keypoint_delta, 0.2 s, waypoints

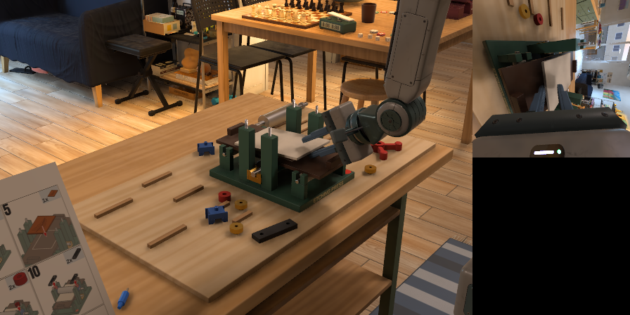R 149 505 1131, -62 53 58, -39 -85 36, 24. Base. Camera 615, -1 42 91, 100 2 0

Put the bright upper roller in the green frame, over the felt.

R505500495 B500500500
